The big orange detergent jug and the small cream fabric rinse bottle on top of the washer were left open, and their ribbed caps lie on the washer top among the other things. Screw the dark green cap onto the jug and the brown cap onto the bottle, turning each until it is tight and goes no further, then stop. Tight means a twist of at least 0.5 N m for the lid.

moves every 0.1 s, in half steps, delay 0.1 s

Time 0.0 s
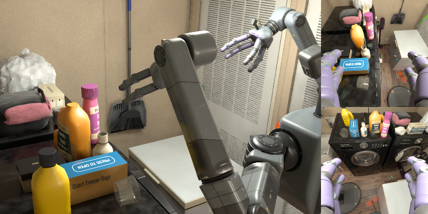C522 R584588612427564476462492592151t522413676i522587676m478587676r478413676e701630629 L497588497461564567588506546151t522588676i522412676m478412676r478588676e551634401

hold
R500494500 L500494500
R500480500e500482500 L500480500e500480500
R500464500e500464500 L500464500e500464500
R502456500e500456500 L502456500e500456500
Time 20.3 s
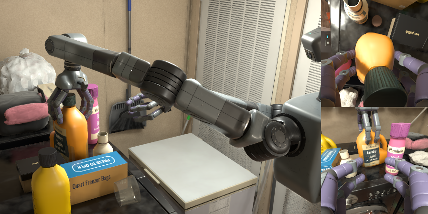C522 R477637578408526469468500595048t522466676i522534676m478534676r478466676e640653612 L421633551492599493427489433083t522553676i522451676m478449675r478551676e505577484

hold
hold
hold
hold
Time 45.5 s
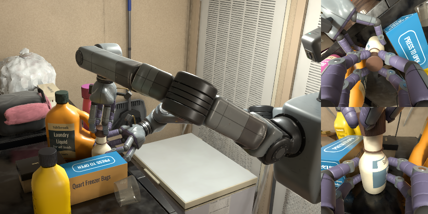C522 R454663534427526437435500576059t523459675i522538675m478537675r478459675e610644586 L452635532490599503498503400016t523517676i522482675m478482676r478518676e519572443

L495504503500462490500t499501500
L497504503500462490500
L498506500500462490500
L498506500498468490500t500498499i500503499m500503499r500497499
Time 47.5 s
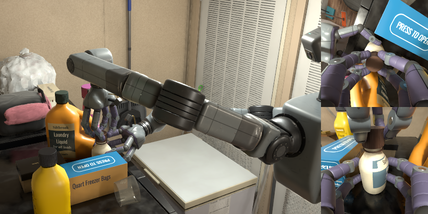C522 R454663534427526437435500576059t523459675i522538675m478537675r478459675e610644586 L452641532500600500428500430014t523516675i522483675m478483675r478517675e513579446

L500502502500600500500t500498499i500504499m500503499r500496499
L500500500500600500500i500503499r500497499e486530495
L500502500500600500500t499499500m500502500r500498500
L500502500500600500500i500502499
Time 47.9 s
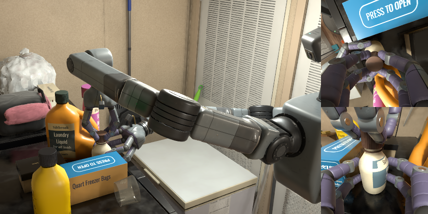C522 R454663534427526437435500576059t523459675i522538675m478537675r478459675e610644586 L452641532500600501400500500015t523517675i522482675m478483675r478518675e511586444

L500500500498600500500i500503499m500502499r500497499
L500500500498600500500i500502499m500501499r500498499
L500502500500600500500t500499500i500501500
L500500500500600500500t500493497i500510496m500510496r500489496
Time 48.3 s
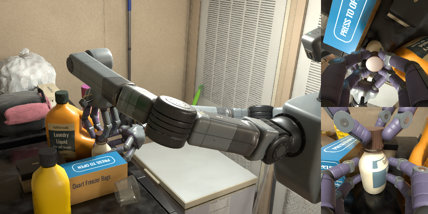C522 R454663534427526437435500576059t523459675i522538675m478537675r478459675e610644586 L452641532500600500428500570015t522517676i522482675m478482675r478518675e509590444

L500500500500600500500t500484493i500523490m500522491r500477490
L500500500500600500500t500476488i500534482m500533483r500466482
L500498502500600500500i500532483r500467483
L500498502500600500500m500530484
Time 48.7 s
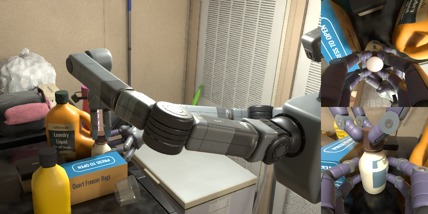C522 R454663534427526437435500576059t523459675i522538675m478537675r478459675e610644586 L452641532500600500497500600009t523514674i522485674m478486674r478515674e508593444

L500498502500600500500
L500498502500600500500
L500498500500600500500
L500496500500600500500e496518499
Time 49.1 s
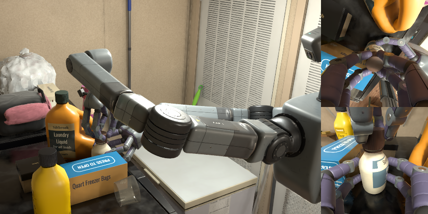C522 R454663534427526437435500576059t523459675i522538675m478537675r478459675e610644586 L452641532500600500568500574009t523514674i522485674m478486674r478515674e507595444

L502496500500600500500
L502496500500600500500
L502496501500602500500t497480490i500533483m500525487
Ri501469491m501462488r501537488 L502496501500596500500t496481490i500532484m500524486
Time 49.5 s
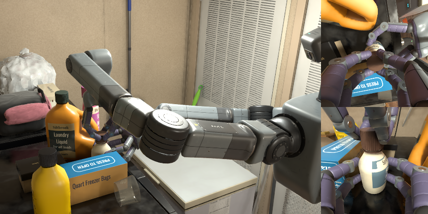C522 R453662534426525438436500577059t523459675i522537674m478536675r478459676e611644586 L452641532500600500600500507008t527511673i522484674m478492672r478513674e506598444

Ri501470491m501463488r501538487 L502496501500560500500t495483491i500531484m500521487r500472485
L505494503502524500500t494487493i500529486m500516490r500477488
Lt493491495i500525488m500511493r500480490
L504494501t493493496i500523490m500508494r500483492
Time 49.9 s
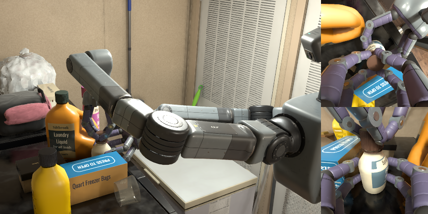C522 R453662534425525439436499577059t523459675i522537674m478536674r478459676e611644587 L451641532499600500598501482005t529507672i522483674m478496671r478511673e506599444

L504494501500512498500t493495497i500520492m500506496r500486494
L502494501500546498500t493496497i500519492m500505496r500487494
L502494501502576500500m500504496r500488494
Ri501470491m501464488r501538487 L504494501502558500500t493497498i500519493m500503497
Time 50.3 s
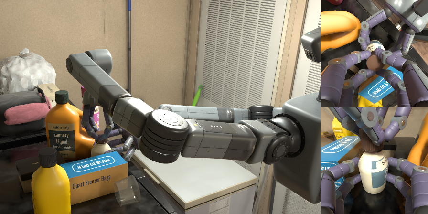C522 R453662534425525439437500578059t523459675i522537674m478536674r478459676e611644587 L451642532499600500590500455004t530506672i522482675m478499670r478512673e506599444

Ri501470492m501464489r501538487 Li500519493r500488495
Li500519493m500499499
R504504501 Lt492499499r500488495
Lt493500499i500518493m500498500r500488495
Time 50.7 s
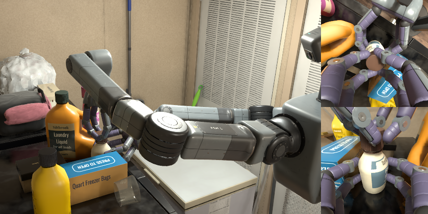C522 R453662534425525439437500578059t523459675i522537674m478536674r478459676e611644587 L451642532499600500586500449006t530506672i522481675m478499670r478513673e506600444

Lt493505501i500511496m500491502r500495498
Ri501470492m501464489r501538487 Lt493516503i500498499m500478505r500509501
Ri501470492m501464489r501538487 Lt493524504i500488501m500469506r500518502
Rt499525493i501470492m501463488r501538487 Lt494522503i500488500m500467506r500518502
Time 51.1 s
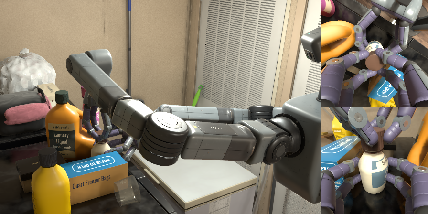C522 R453662535425525439437500577059t523460675i522538675m478537675r478459676e611644587 L452641532500600500585500448026t525520675i522475676m478488672r478520674e506600444

Ri501469491m501461487r501537488 Lt496517501i500491500m500472504
Ri501468490m501461486r501536488 Lt499506500i500496500m500490501
Ri501468490m501461487r501536488 Lm500499500
Ri501468490m501462487r501536488 L500498500t500498500m500504500
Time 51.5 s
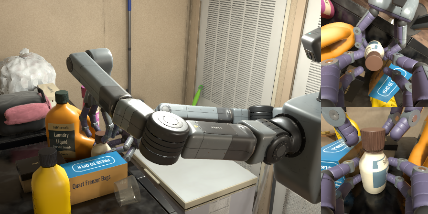C522 R454662534426526437435500576059t523460675i522538675m478537675r478460675e610644586 L452641532500600500584500446048t522534676i522467676m478464676r478532676e506599444

Ri501468490m501462487r501536488 L500486500i500501500
Rt499518496i501475494m501470492r501528493 L502468500
Rt500506499i500491498m500489498r500510498 L510444498503492503500
Rt500499500i500501500m500501500r500499500 L516430496504486507500
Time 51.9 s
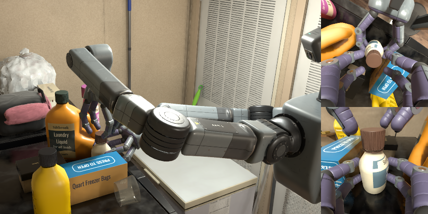C522 R454662534427526437435500576060t523459675i522539675m478538675r478459675e610644586 L453634532499600501586502448046t522532676i522467676m478467676r478532676e507596444

Rt500498500i500502500m500502500r500498500 L516448496504488507500e504498493
Rt500498500i500503500m500503500r500498500 L512478497501492506500e499516494
Rt500497500i500503500m500503500r500497500 L506496499501494504500e497520495
Rt500496500i500505500m500506500r500496500 L504496499502494501500e497516497
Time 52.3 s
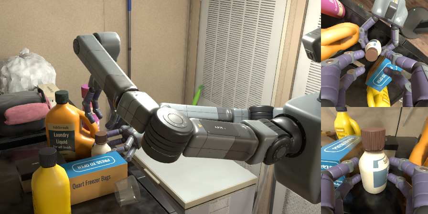C522 R454663534427526437435500576067t523456675i522542676m478541676r478456675e610644586 L455626531493600503589507455046t522532676i522467676m478467676r478532676e507598443

Rt499496500i500505500m500507500 L506496501502494501500e497518497
Rt499499500i500506500m500508500r500499500 L506496499501494504500e496520499
Rm500508500 L506494499501492504500e496520499
Ri500505501m500508501r500500501 L506494501503494503500
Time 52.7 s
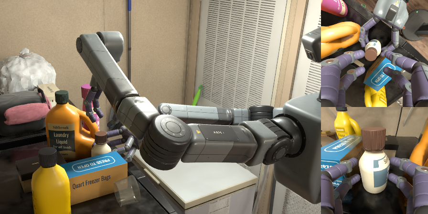C522 R454663534427526437435500576074t522453675i522546676m478544675r478454675e610644586 L457625531491600504591510460046t522532676i522467676m478467676r478532676e506602442

Rm500508501 L504496501503494503500
Rm500509501 L504496499500494502500
Ri500501500 L506494499500494502500
L506494501501494504500e495524503
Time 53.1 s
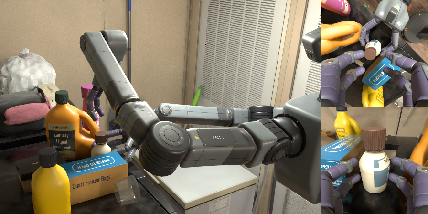C522 R454663534427526437435500576077t522453675i522549676m478545676r478454676e611644586 L458623530488599505593513464046t522532676i522467676m478467676r478532676e506606442

Ri500500499m500508500 L504496501503494503500
Ri500499500 L504496499503494503500
Ri500498500m500507500 L506494499501494504500e499508496
Ri500497500m500506500 L508494498500492502500e504494491
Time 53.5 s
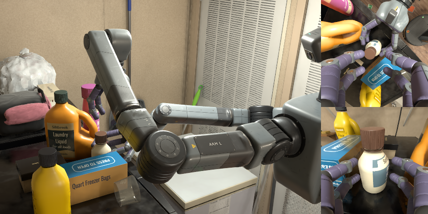C522 R454663534427526437435500576077t522453675i522550676m478548676r478454676e610644586 L459622530485599507594516469046t522532676i522467676m478467676r478532676e504612443

L508492498502492501500e502496493
Ri500497500m500503500 L508494500503494503500e501502494
Ri500498500m500501500 L506494499501494504500e506496490
Ri500498500m500499500 L506494499501494504500e507486488
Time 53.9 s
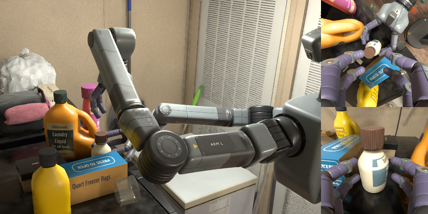C522 R454663534427526437435500576074t522453675i522546676m478552676r478454676e610645586 L461621530482598507595519474046t522532676i522467676m478467676r478532676e505611441

Rm500498500 L508496498503494503500e510486483
Rt500500501m500497500 L510492498503494503500e511484485
Rt500502500i500497499r500503499 L516488496505490505500e521468474
Rt500500501i500501500m500496500r500500499 L530478495511476512500
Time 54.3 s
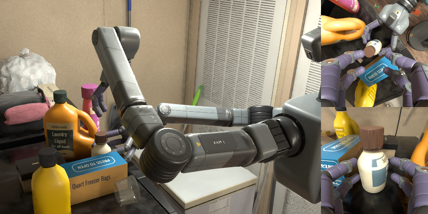C522 R454663534427526437435500576072t522453676i522545676m478550676r478454676e610644586 L463619530479597508595522481046t522532676i522467676m478467676r478532676e508606437

L543466490519464518500
R505496503r500499500 L546464487521462518500
R513494509i500503501 L541470490520470514500
R521492520t500500499i500502500 L528480495514480509500
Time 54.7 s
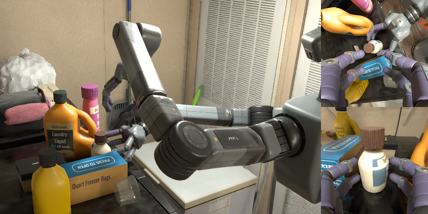C522 R455662535427526437435500576074t522453677i522546676m478547676r478454676e611645587 L471612527463592515593536510046t522532676i522467676m478467676r478532676e519598426

R537488536i500501500 L510492500507490504500
R551482550e551500568 L501498504
R563478559e558498572
R570474559e563500567
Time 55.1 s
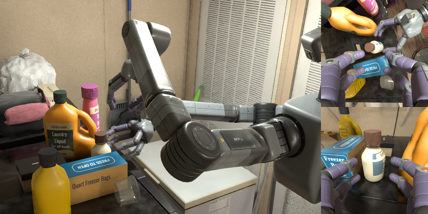C522 R465659545426526437435500576075t522453676i522547676m478547676r478454676e622645601 L472611527461591516592537515046t522532676i522467676m478467676r478532676e521597424

R569474556e561500557 L504498499500500500500
R561476547e554500547
R541486533
R523492519
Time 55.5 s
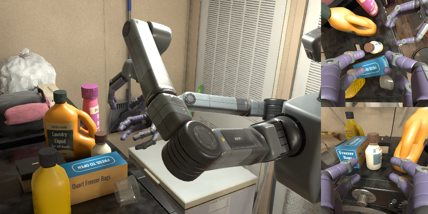C522 R478654555426526437435500576075t522453676i522547676m478547676r478454676e634645611 L473611527461591516592537515046t522532676i522467676m478467676r478532676e521597424

R508496508
hold
hold
hold
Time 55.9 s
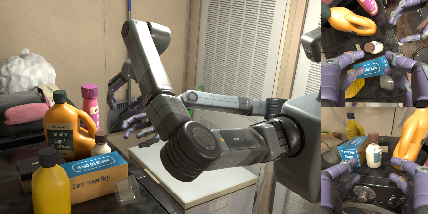C522 R479654557427526437435500576075t522453676i522547676m478547676r478454676e635645612 L472611527461591516592537515046t522532676i522467676m478467676r478532676e521597424

hold
hold
R502500501
R502500501 L500498500
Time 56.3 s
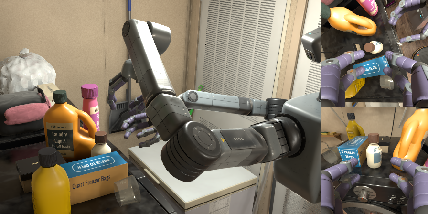C522 R480654557427526437435500576075t522453676i522547676m478547676r478454676e635645612 L473611527461591516592537515046t522532676i522467676m478467676r478532676e521597424

R502498501 L502498500
hold
hold
hold
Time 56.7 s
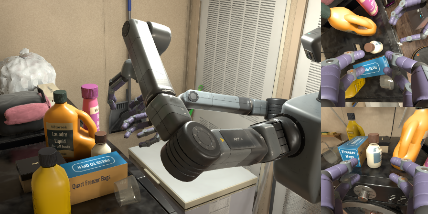C522 R480654557427526437435500576075t522453676i522547676m478547676r478454676e636645612 L473611527461591516592537515046t522532676i522467676m478467676r478532676e521597424

hold
hold
hold
hold
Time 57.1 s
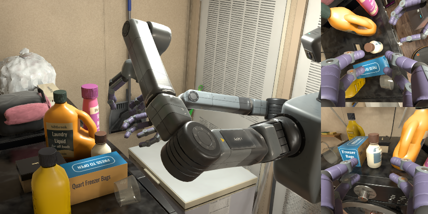C522 R480654557427526437435500576075t522453676i522547676m478547676r478454676e636645612 L473611527461591516592537515046t522532676i522467676m478467676r478532676e521597424

hold
hold
hold
hold
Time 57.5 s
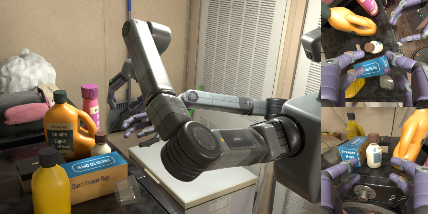C522 R480654557427526437435500576075t522453676i522547676m478547676r478454676e636645612 L473611527461591516592537515046t522532676i522467676m478467676r478532676e521597424

done
